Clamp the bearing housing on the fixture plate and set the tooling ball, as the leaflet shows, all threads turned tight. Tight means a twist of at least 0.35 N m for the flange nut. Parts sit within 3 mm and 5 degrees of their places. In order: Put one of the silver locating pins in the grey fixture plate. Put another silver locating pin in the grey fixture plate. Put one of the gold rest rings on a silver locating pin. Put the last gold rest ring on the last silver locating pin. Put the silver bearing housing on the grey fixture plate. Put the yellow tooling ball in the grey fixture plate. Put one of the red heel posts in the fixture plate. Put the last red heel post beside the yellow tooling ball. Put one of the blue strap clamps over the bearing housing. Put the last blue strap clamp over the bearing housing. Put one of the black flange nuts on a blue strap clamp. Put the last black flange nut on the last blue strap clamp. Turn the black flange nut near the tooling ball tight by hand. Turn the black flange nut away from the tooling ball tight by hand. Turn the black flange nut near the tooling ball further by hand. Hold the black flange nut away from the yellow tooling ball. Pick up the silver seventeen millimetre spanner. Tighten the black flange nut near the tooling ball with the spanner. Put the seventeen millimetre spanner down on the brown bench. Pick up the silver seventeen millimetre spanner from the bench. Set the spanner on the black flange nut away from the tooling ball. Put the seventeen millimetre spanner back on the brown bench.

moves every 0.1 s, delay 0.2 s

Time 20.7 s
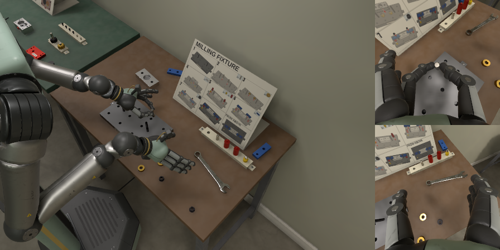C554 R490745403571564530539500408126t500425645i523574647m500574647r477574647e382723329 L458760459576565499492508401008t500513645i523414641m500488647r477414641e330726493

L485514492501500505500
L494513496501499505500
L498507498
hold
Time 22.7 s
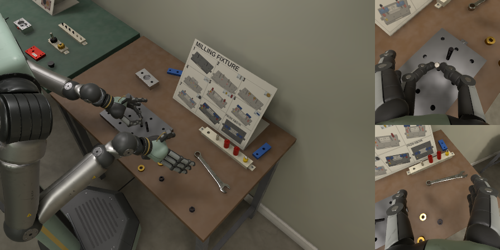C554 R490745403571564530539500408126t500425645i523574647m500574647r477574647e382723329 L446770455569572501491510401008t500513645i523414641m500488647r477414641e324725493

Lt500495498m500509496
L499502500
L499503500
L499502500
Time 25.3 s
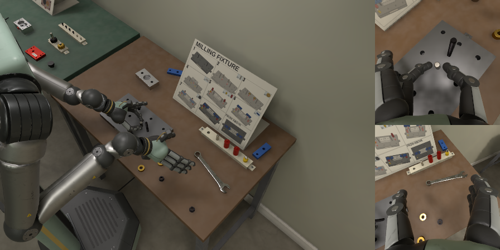C554 R490745403571564530539500408126t500425645i523574647m500574647r477574647e382723329 L446777455570572502492511401022t500521646i523407637m500481647r477407637e325726491

Ri500505498r500505498
Ri500514493r500514493
Ri500523487r500523487 Li500497497r500497497
hold
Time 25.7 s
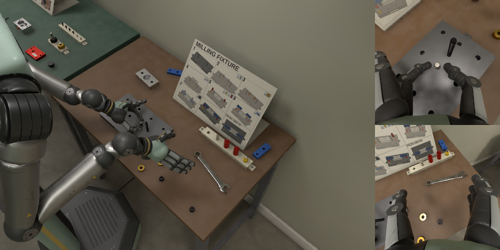C554 R490745403571564530539500408126t500425645i523579645m500574647r477579645e382723329 L446777455570572502492511401024t500522645i523399631m500480647r477399631e325726491

Ri500513491r500513491
Ri500509493r500509493 Li500497497r500497497
hold
hold
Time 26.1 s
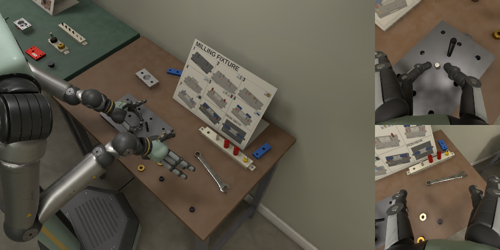C554 R490745403571564530539500408126t500424645i523597633m500574647r477597633e382723329 L446777455570572502492511401024t500522645i523400632m500480647r477400632e325726491

R505501505500499500500t500502500i500501499m500498500r500501499 L499491499500500499500t500501500m500498499
R511503511t500505500m500495500 L498482501499500497500t500503500m500497499e497497508
R517505516501498500500t500508500m500492500 L495476507499499496500m500497500
R522508521501497500500t500510500m500490500 L491473516498496496500
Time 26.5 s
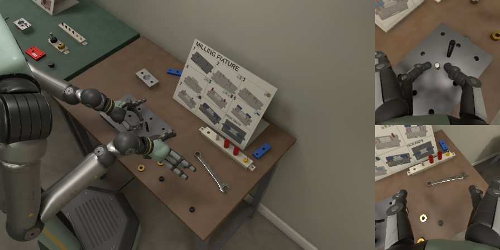C554 R492746405570564530540500408126t500426645i523602630m500572647r477602630e383724329 L446774455570571502492511401025t500522645i523400631m500479647r477400631e324726492

R529511526500496500500t500510500m500490500 L484474529498491496500
R533513531500496501500t500509500m500490500e537511526 L477477539498487497500
R535517534499497501500t500507499m500489499 L474477545497485497500
R536520536497498501500t500506499m500489499 L473476548497483497500e473481517
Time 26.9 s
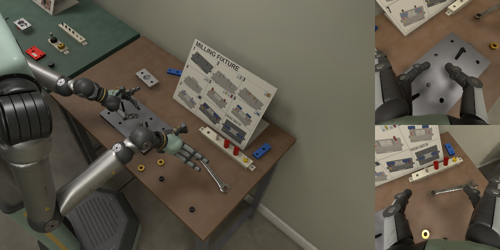C554 R504750415569564534544500410106t500437646i523601631m500560647r477601631e393728337 L441763465574567507502508400030t500525645i523400631m500477647r477400631e318723497

R534521534496500502500t500506500m500489500 L473478549498482497500e476482515
R531520530496501502500t500507500m500489500 L473480549498482497500e478482512
R526518524496501501500t500508500m500489500 L473482550499481498500e480483509
R519516518496501501500t500509500m500488500 L473485550499480499500e484486507
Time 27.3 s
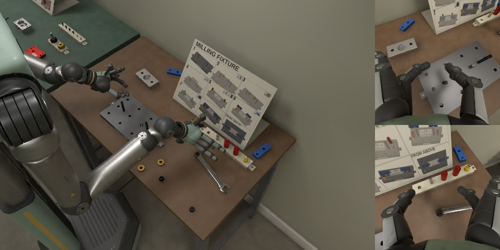C554 R519760430567568532545497411086t500443645i523601631m500548646r477601631e412731350 L430754487573565523527503404030t500525645i523400631m500477647r477400631e306714504

R510515510496502502500t500509500m500488500 L473487547499480499500e487489505
R503513503496502502500t500509500m500488500 L475490544500482499500e491491504
R501507500t500509500m500488500 L479492538500484500500e494494503
R500502499499501500500t500509500m500488500 L483493532500486500500e498497502
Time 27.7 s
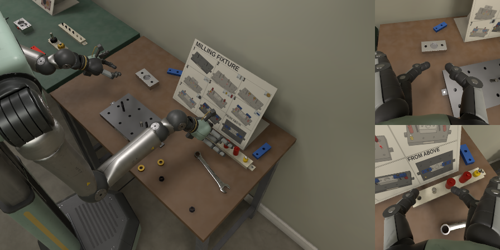C554 R527767438565571526543493410064t500452645i523601631m500534646r477601631e423730360 L418748509565564541553500415030t500525645i523400631m500477647r477400631e298707508

Rt500509500m500495500 L488495523501490500500
Rt500510500m500495500 L492497516501493500500
Rt500511500 L496498508
Rt500512499
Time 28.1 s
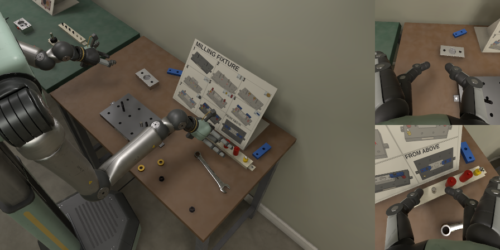C554 R527769438566572524542491410043t500462645i523601631m500523647r477601631e425730361 L411745522557564552567500426030t500525645i523400631m500477647r477400631e295704510

Rt500509500m500499500 L499499499
Rt500508498i500501499m500487496r500501499
Rt500501500i500502498m500499500r500502498
Rt500503500
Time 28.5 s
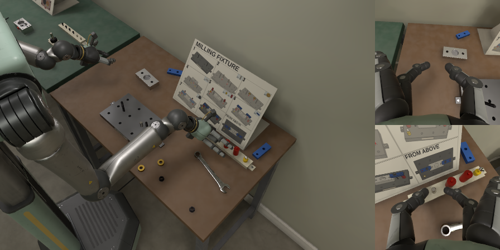C554 R527769438566572524542491410029t500473645i523601631m500520646r477601631e425730361 L410745523556564553569500428030t500525645i523400631m500477647r477400631e295704510

Rt500505499i500502498m500498499r500502498
R499499500t500514495i500499501m500482492r500499501 L500499498
Rt500501500i500502498m500503501r500502498
Rt500499501i500504497r500504497
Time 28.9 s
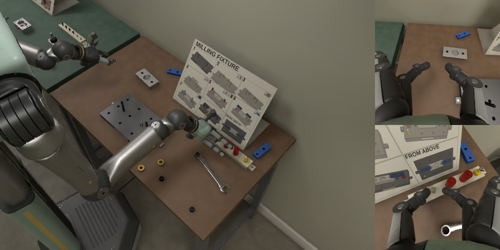C554 R527769438566572524542491410020t500478644i523600632m500515645r477600632e425730361 L410745523556564553569500428030t500525645i523400631m500477647r477400631e295704510

hold
Ri500502498r500502498
R501502500i500501499r500501499
R504507503
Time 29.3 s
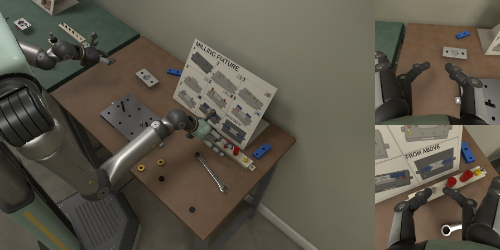C554 R527768438565572524542491410022t500479644i523602630m500519646r477602630e425730361 L411745523556564553569500428030t500525645i523400631m500477647r477400631e296704509

R505511504
R504513502
R501512500
R500509500
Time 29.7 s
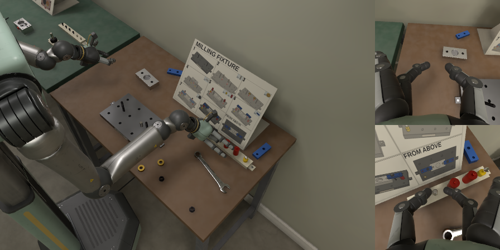C554 R529773439566572524542491410023t500479644i523603629m500520647r477603629e426730363 L411745523556564553569500428030t500525645i523400631m500477647r477400631e296704509

R499506499
R499502499
hold
Rt500501501m500498500
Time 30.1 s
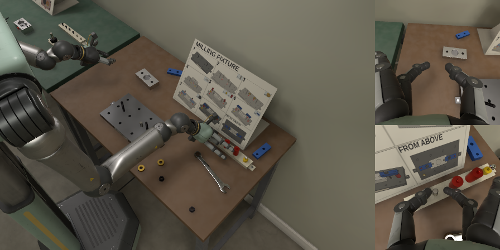C554 R529776440566572524542491410023t500479644i523603629m500520647r477603629e425730364 L411745523556564553569500428030t500525645i523400631m500477647r477400631e296704509

Rt500504501m500495500
Rt500504500m500495500
Rt500505500m500495500
Rt500506500m500495500
Rm500495500
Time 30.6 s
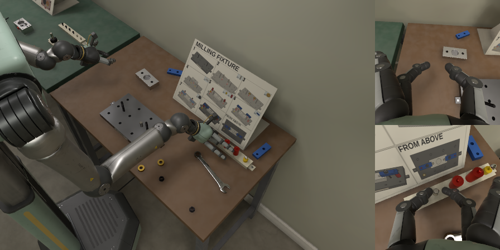C554 R529776440566572524542491410015t500482645i523603629m500515647r477603629e425730364 L411745523556564553569500428030t500525645i523400631m500477647r477400631e296704509

Rt500505500m500495500
Rt500502499m500498499
Rt500505498i500497503m500493497r500497503
Ri500494505r500494505
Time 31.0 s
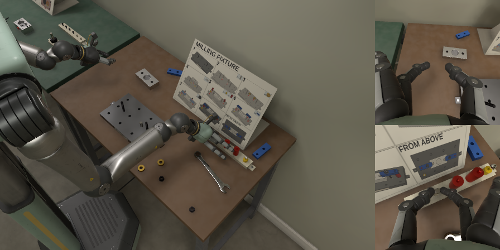C554 R529776440566572524542491410009t500486646i523603629m500512647r477603629e425730364 L411745523556564553569500428030t500525645i523400631m500477647r477400631e296704509

Rt500506498i500494505m500492497r500494505
Ri500494505r500494505
Ri500494505r500494505
Rt500505498
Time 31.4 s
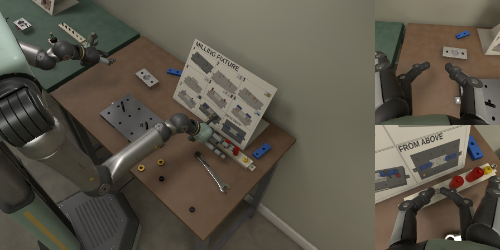C554 R529776440566572524542491410008t500486645i523597634m500512647r477597634e425730364 L411745523556564553569500428030t500525645i523400631m500477647r477400631e296704509

Ri500498501r500498501
R500498499
R500493499501499500500
R499486499502498499500
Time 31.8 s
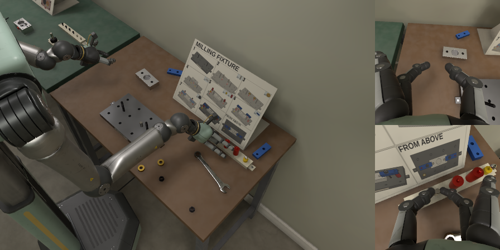C554 R529776440565572524542491410008t500486645i523592638m500512647r477592638e425730364 L411745523556564553569500428030t500525645i523400631m500477647r477400631e296704509

R494480500502497498500
R487476501502494498500e492501488
R473480507502490498500e486502484
R459488511501487497500e480503481
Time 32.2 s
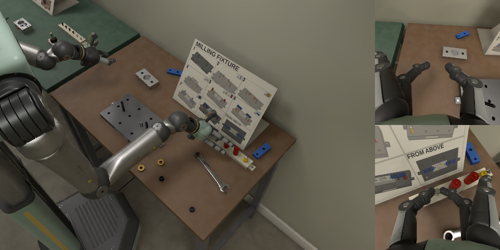C554 R527770440566570528546493411008t500486645i523589640m500512647r477589640e424730362 L411745523556564553569500428030t500525645i523400631m500477647r477400631e296704509

R450492515500484496500e477503479
R445492516499482496500e478501479
R443493517499481497500e479500479
R444494517499481497500e482499481
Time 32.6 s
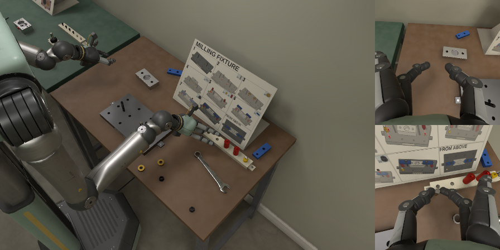C554 R508764446561567542563491423008t500486645i523589640m500512647r477589640e416731354 L410745523556564553569500427030t500525645i523400631m500477647r477400631e296704509

R443496518499481498500e485498483
R444497518499480499500e488497485
R444499517499479500500e490497487
R444500517499479500500e493498491
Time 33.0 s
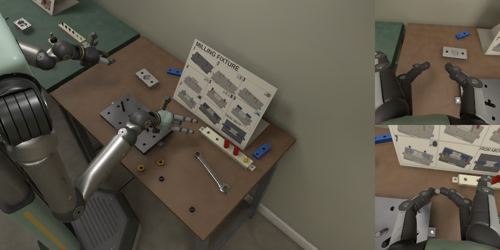C554 R483762454550566557582486444008t500486645i523589640m500512647r477589640e407731345 L411745523556564553569500428030t500525645i523400631m500477647r477400631e296704509

R443502518499479501500e496499495
R444502518498478502500
R448503516498479502500
R453503515498481502500
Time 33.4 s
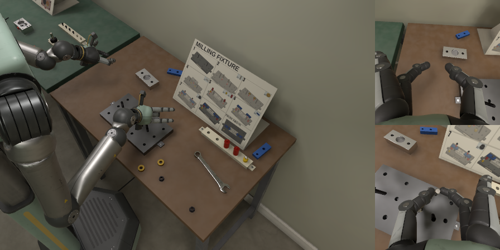C554 R454763463526568569596486478008t500486645i523589640m500512647r477589640e404730341 L410745523556564553569500428030t500525645i523400631m500477647r477400631e296704509

R459504513498483502500
R467505510499486502500
R480509506499490503500
R492511502498493504500
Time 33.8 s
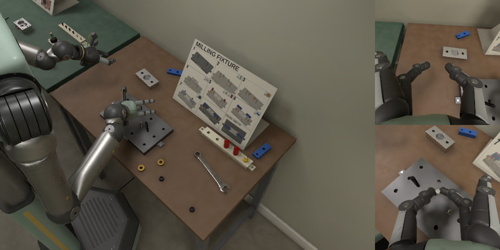C554 R438764469509570571599487500008t500486645i523589640m500512647r477589640e404731343 L411745523556564553569500428030t500525645i523400631m500477647r477400631e296704509

R499507499
R500502499
R499500498500500501500
hold
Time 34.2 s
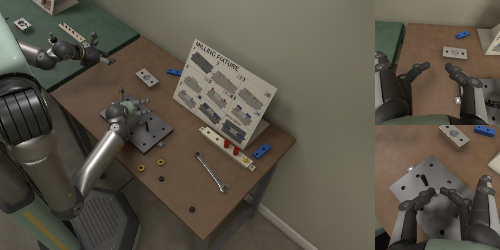C554 R434768470500571570599491509008t500486645i523589640m500512647r477589640e406731346 L411745523556564553569500428030t500525645i523400631m500477647r477400631e296704509

R500499499
hold
hold
hold
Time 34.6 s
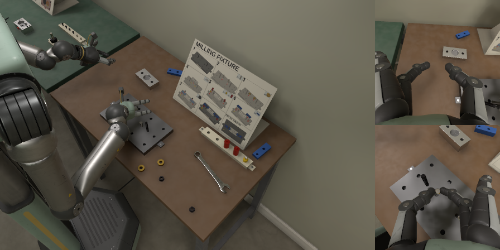C554 R434768470500571570599491509008t500486645i523589640m500512647r477589640e406731347 L410745523556564553569500428030t500525645i523400631m500477647r477400631e296704509

hold
R499501499500500498500
R499503499500500496500
R499504499500500495500
R498504499500500495500
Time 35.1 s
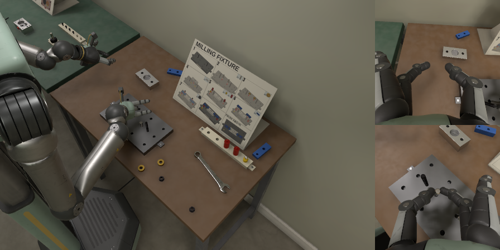C554 R434769470501572570599489509008t500486645i523589640m500512647r477589640e406731346 L411745523556564553569500428030t500525645i523400631m500477647r477400631e296704509

R499503499500500495500
R499502498500500496500
R500501498
hold
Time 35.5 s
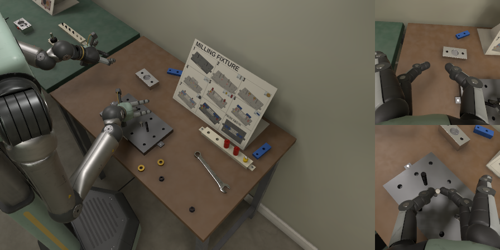C554 R433771470506571570598482509008t500486645i523589640m500512647r477589640e405731344 L410745523556564553569500428030t500525645i523400631m500477647r477400631e296704509

hold
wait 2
R499500499
hold
R499501499
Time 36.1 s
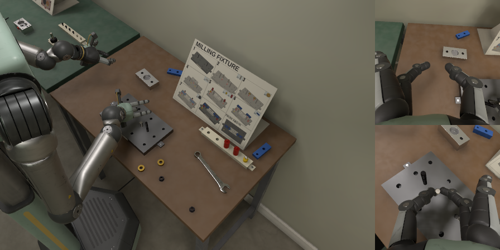C554 R434771470507571570598482509008t500486645i523589640m500512647r477589640e405731344 L411745523556564553569500428030t500525645i523400631m500477647r477400631e296704509

R499501499
R499502499
R499502499
R499502499
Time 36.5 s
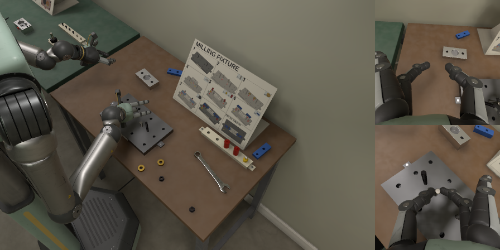C554 R433772470507571570598482509008t500486645i523589640m500512647r477589640e405731344 L411745523556564553569500428030t500525645i523400631m500477647r477400631e296704509

R500502499
hold
hold
hold
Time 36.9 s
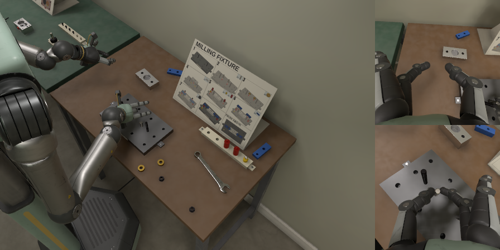C554 R433773470507571570598482509008t500486645i523589640m500512647r477589640e405731344 L411745523556564553569500428030t500525645i523400631m500477647r477400631e296704509

R499503498
R499506498
R500506498
R500504499t500504498i500504497m500495498r500504497
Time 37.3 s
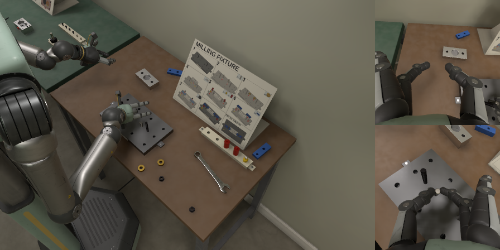C554 R433774470507571570598482509008t500486645i523589640m500512647r477589640e405731343 L411745523556564553569500428030t500525645i523400631m500477647r477400631e296704509

R500503499t500501499i500501499m500498499r500501499
R499502499t500499500i500501500m500501500r500501500
hold
Rt500499500m500501500
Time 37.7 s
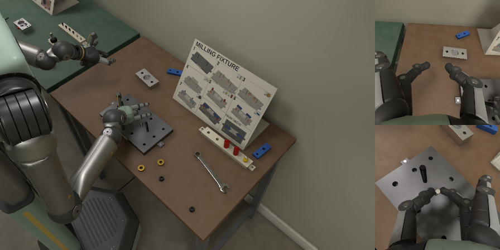C554 R433776470507571570598482509009t500486645i523587641m500513647r477587641e405731343 L410745523556564553569500428030t500525645i523400631m500477647r477400631e296704509

R500500499t500498500m500501500
Rt500496500m500503500
Rt500493500i500504497m500506500r500504497
Ri500509494r500509494
Rt500496500i500510492r500510492
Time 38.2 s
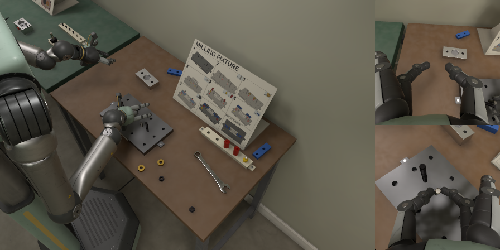C554 R433776470507571570598482509013t500484645i523589640m500514647r477589640e405731343 L411745523556564553569500428030t500525645i523400631m500477647r477400631e296704509

Ri500509493r500509493
R500497499i500506495m500501500r500506495
R499491499501501498500t500496500i500504497m500505500r500504497
R499483498502503497500t500494500m500507500e499499494
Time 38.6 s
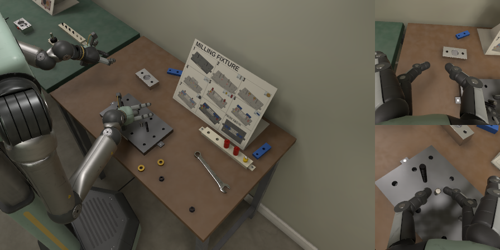C554 R433776470507571570598482509023t500478645i523599633m500519647r477599633e405731343 L411745523556564553569500428030t500525645i523400631m500477647r477400631e296704509

R500474496503506497500t500494500e496498491
R503469494502509497500i500501499r500501499
R508471487498516501500
R514478478493522507500
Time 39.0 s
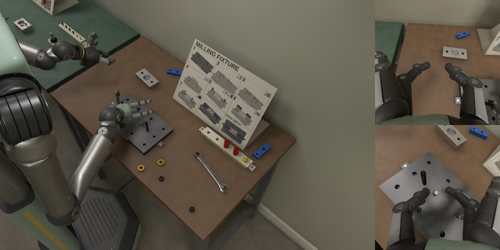C554 R433769470512569571598479504034t500474645i523602630m500525647r477602630e404730341 L411745523556564553569500428030t500525645i523400631m500477647r477400631e296704509

R520486469490525511500
R525491462488525513500
R529496456486520511500
R533499452486516510500
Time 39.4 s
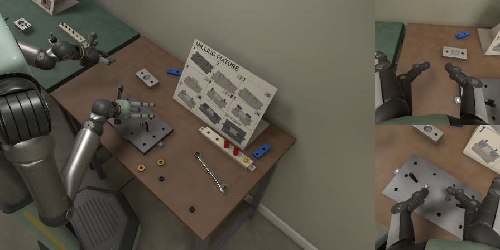C554 R439760461526577559596486477037t500472645i523602629m500527647r477602629e400730341 L410745523556564553569500427030t500525645i523400631m500477647r477400631e296704509

R535501450486512508500
R533503450487509507500
R534504450487508506500
R533506451487507506500
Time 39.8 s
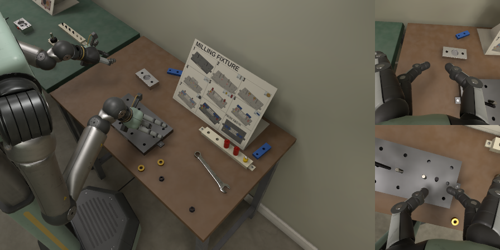C554 R453759441525590536589494455037t500472645i523603629m500527647r477603629e401730342 L411745523556564553569500427030t500525645i523400631m500477647r477400631e296704509

R532511455486505508500
R527517463487504509500
R517523477488503509500
R507527489490502509500
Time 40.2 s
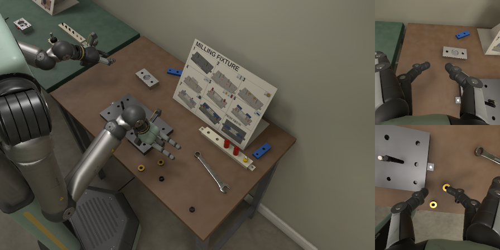C554 R467763420517597516585494448037t500472645i523603629m500527647r477603629e401731346 L410745523556564553569500427030t500525645i523400631m500477647r477400631e296704509

R502523496493501508500
R500516499495500506500
R500508499
hold
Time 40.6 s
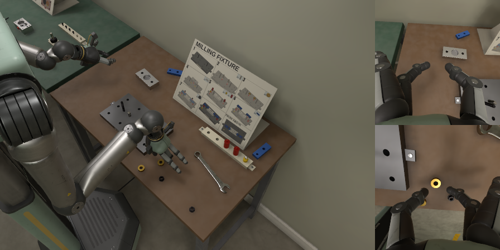C554 R471774414504600501584498446037t500472645i523603629m500527647r477603629e407732351 L411745523556564553569500428030t500525645i523400631m500477647r477400631e296704509

hold
hold
hold
R499506500
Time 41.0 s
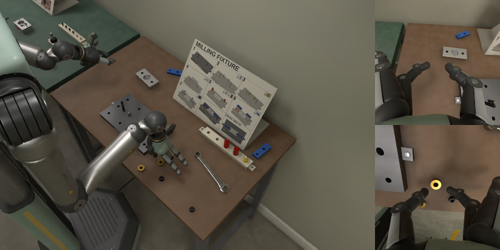C554 R471776414502600499584498446037t500472645i523603629m500527647r477603629e408732352 L411745523556564553569500428030t500525645i523400631m500477647r477400631e296704509

R498512501
R498514500
R499514499
R499511499
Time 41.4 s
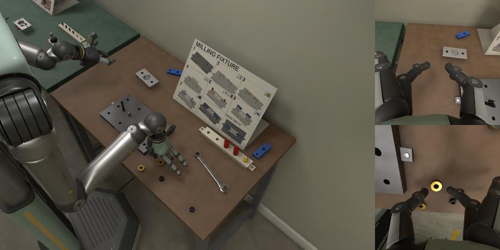C554 R471778414502600499584498446037t500472645i523603629m500527647r477603629e407732353 L411745523556564553569500428030t500525645i523400631m500477647r477400631e296704509

R499508499
R499504499
hold
Rt500503500m500496499
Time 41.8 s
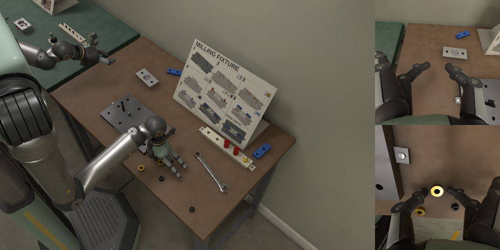C554 R471783414502600499584498447037t500472645i523603629m500527647r477603629e405732354 L411745523556564553569500428030t500525645i523400631m500477647r477400631e296704509

Rt500505500m500494499
hold
Rm500495500
Rt500505500m500496500
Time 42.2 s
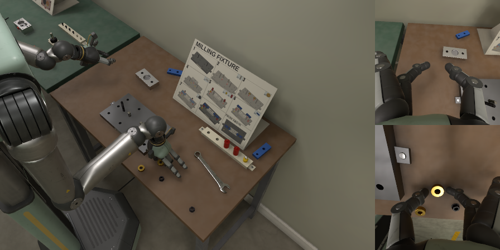C554 R471783415501600500585499447033t500473645i523603629m500524646r477603629e405732354 L410745523556564553569500427030t500525645i523400631m500477647r477400631e296704509

Rm500496500
Rt500505500m500496500
Rt500501500m500499500
Rt500504499i500498502m500495498r500498502
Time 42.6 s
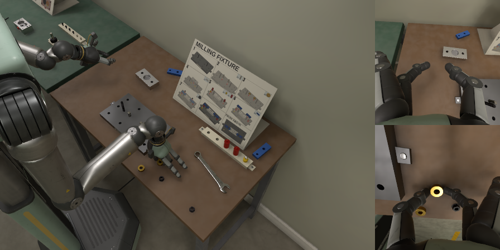C554 R471783415501600500585499447025t500476645i523603629m500519647r477603629e405732354 L410745523556564553569500428030t500525645i523400631m500477647r477400631e296704509

Ri500495504r500495504
Rt500505499i500494505m500494498r500494505
Ri500495504m500495499r500495504
Ri500494504r500494504
Ri500494504r500494504
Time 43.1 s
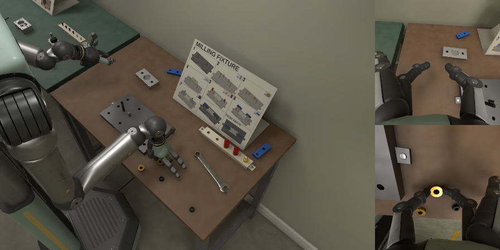C554 R471783415501600500584499447024t500476645i523598633m500518646r477598633e405732354 L410745523556564553569500428030t500525645i523400631m500477647r477400631e296704509

hold
R500499497500500499500i500496503r500496503
R500493497501500497500
R500484499503500495500t500504499m500496499
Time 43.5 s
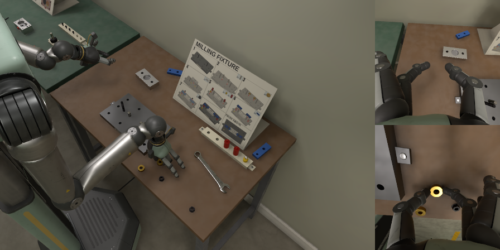C554 R471783415501600500584499447024t500476645i523592637m500518646r477592637e405732354 L410745523556564553569500428030t500525645i523400631m500477647r477400631e296704509

R500475503505499493500i500499500r500499500
R501473513506497492500t500503499
R504478529507494493500i500501499r500501499
R507483543507492493500
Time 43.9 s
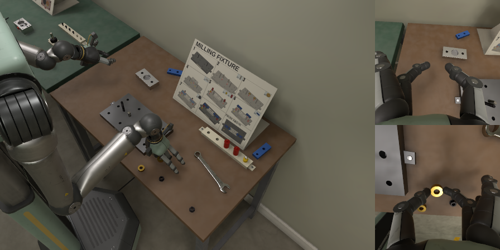C554 R471775416510599505585495447024t500477645i523589639m500518647r477589639e404732350 L411745523556564553569500428030t500525645i523400631m500477647r477400631e296704509

R508487552507491493500
R505488556506489494500
R499488557505488495500
R488489553503487496500
